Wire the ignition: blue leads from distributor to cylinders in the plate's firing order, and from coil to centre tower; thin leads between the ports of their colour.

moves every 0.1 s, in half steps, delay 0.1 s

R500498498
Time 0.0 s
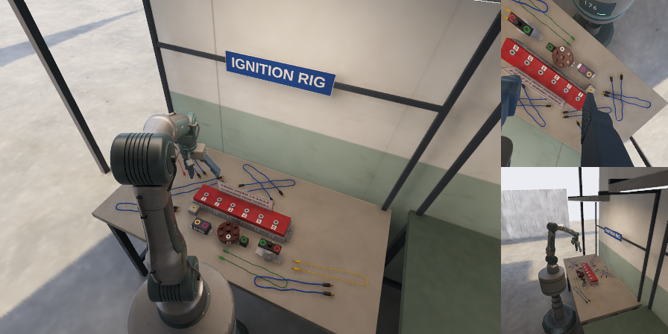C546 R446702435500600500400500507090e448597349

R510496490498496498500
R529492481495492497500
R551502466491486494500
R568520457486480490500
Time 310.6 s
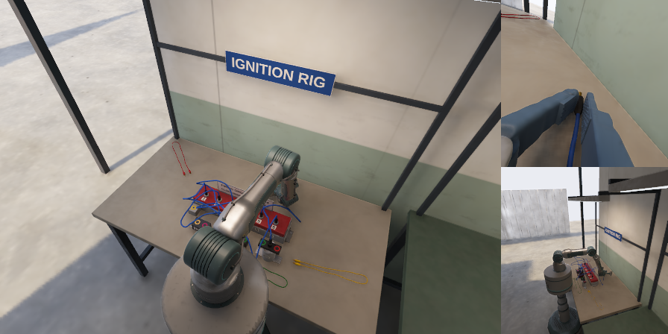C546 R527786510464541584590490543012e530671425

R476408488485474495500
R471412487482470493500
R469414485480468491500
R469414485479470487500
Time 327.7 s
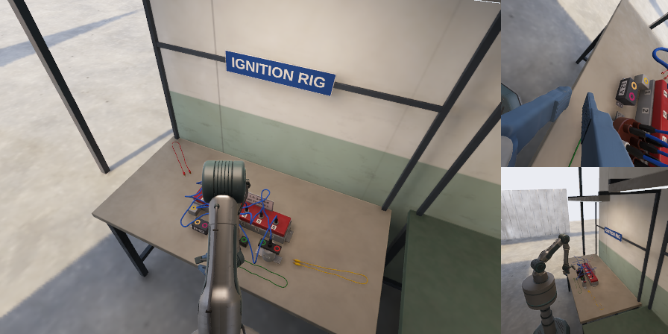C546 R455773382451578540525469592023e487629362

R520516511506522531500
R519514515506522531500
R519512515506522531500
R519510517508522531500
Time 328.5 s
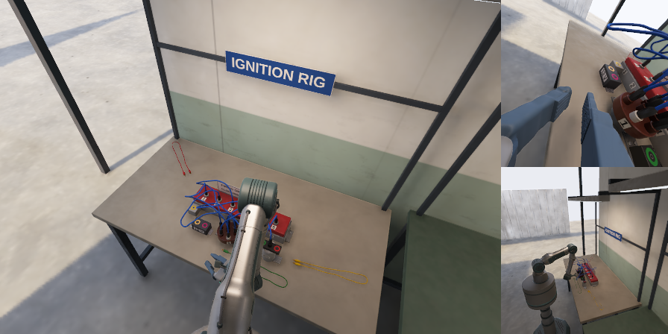C546 R463779388439548563564482575023e508657371

R522500522507518527500
R528502530505512517500
R530504533
R522502522
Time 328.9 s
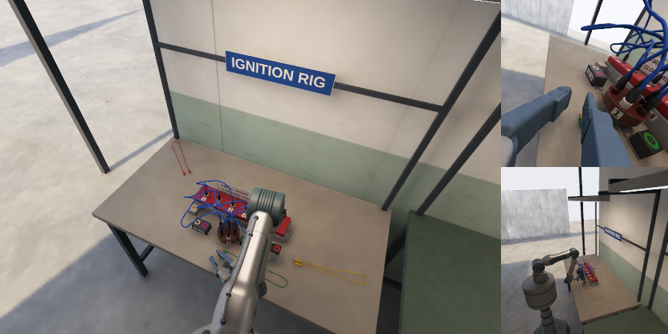C546 R468780393440534572575492566023e514667371

R510498508
hold
hold
hold
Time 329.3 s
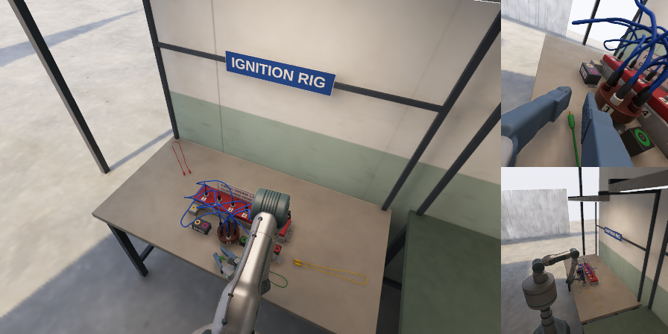C546 R471780397440534573575492566023e517667370

hold
R498498498
R496498499
hold
hold
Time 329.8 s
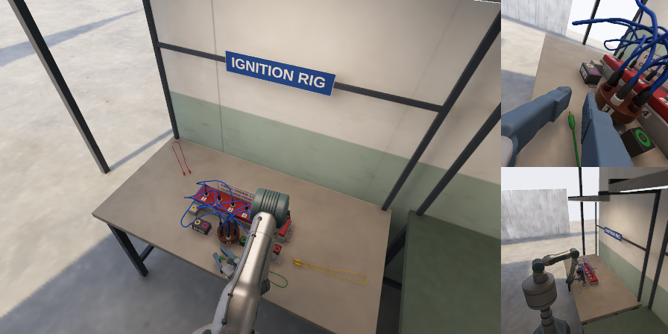C546 R471780397440534573575492566023e516667370

hold
R502522500500498500500
R506544501
R506546501500498500500
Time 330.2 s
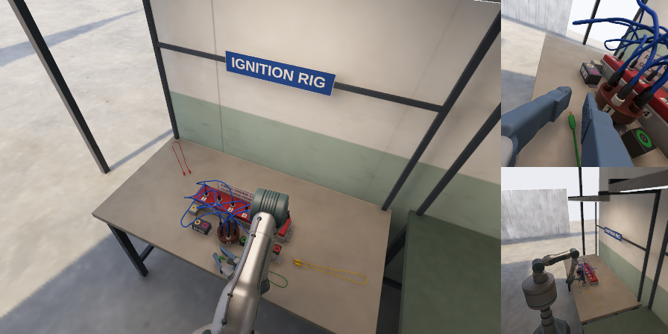C546 R471782397440534572575492566023e516668371

R502532500
R500522498
R497516496
R497508494
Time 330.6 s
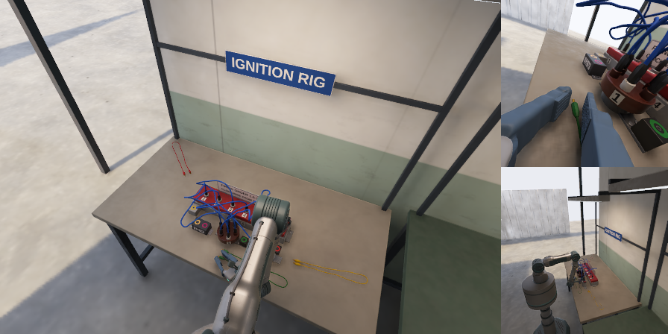C546 R471790397439534572574492567023e518676371

R495504493498500500477
hold
hold
hold
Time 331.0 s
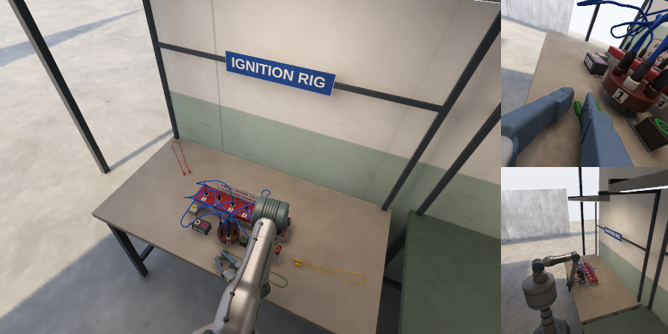C546 R471791397439533572574493567011e517678371

R500502498500500498500
hold
hold
R486484490
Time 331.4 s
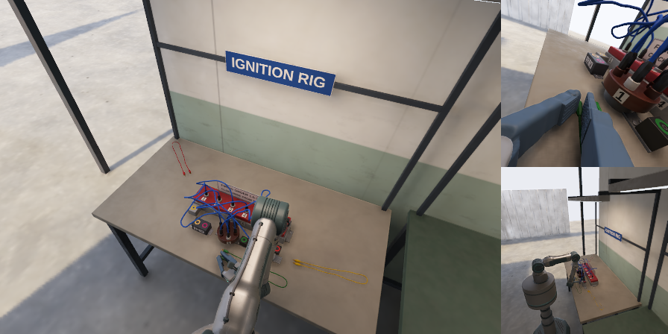C546 R471791397439533572574493567008e517678371

R471464483
R455440476500500498500
R448432473499498494500
R452436472495492483500
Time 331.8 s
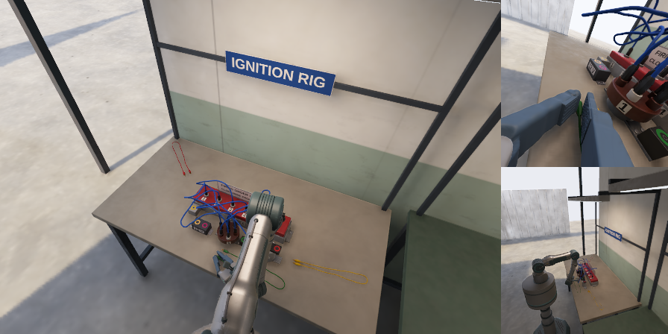C546 R466785394439535571574492567008e512672372

R461444476491488473500
R476444480490486467500
R484440480490486465500
R494436481489488463500
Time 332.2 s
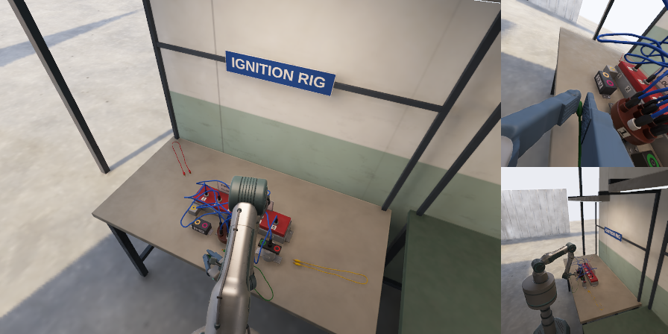C546 R458773389442548565567484572008e499650371

R503434481487490464500
R509432482487492464500
R511430484487492464500
R511428484487492464500
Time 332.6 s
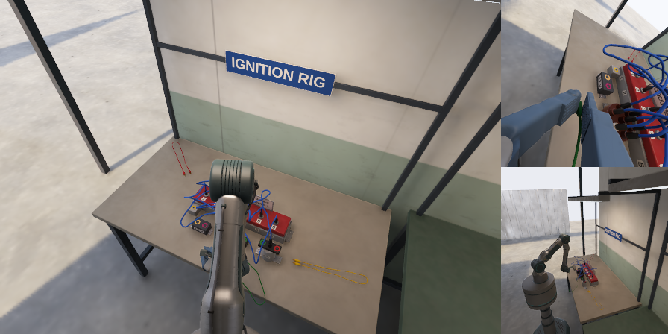C546 R458759386452567557556474578008e489622358

R511424484487494462500
R513422483485496462500
R513418481485498462500
R515414481485500464500
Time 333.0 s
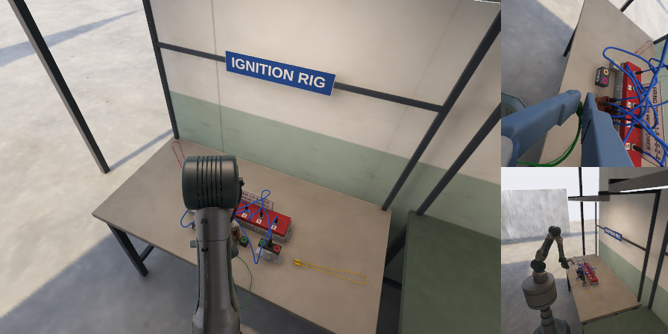C546 R460744382470582548545468584008e481598334

R517412483485502464500
R524410486483504464500
R534410486481506465500
R551410489481508465500
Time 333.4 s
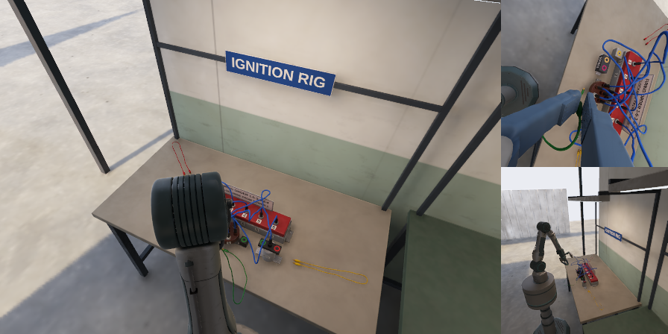C546 R464727378492592538537467587008e478585308

R561410491479510465500
R568408492480512467500
R570404492478514469500
R571404489479516473500
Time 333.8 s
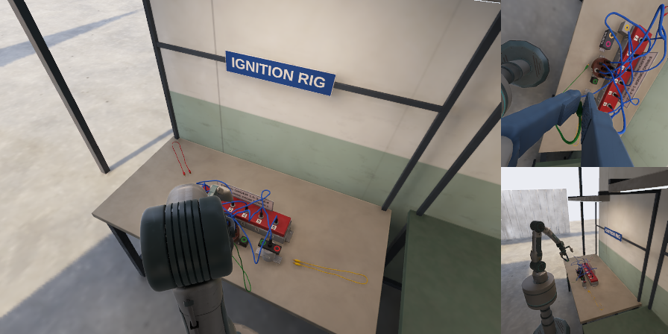C546 R475708376516595525536471589008e481581294

R571404489478516478500
R569404490481514483500
R568406492485510486500
R564412493
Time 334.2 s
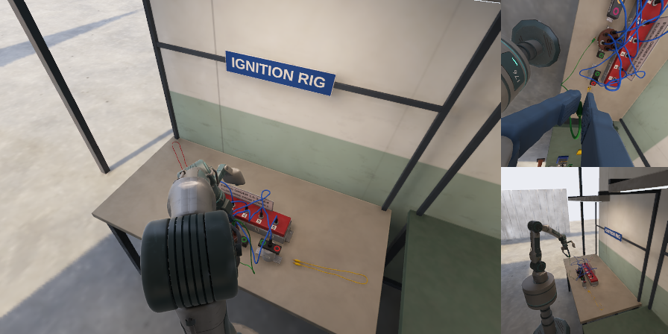C546 R489689373532594508541478589008e483580288

R556424494
R534452496
R514482499
hold
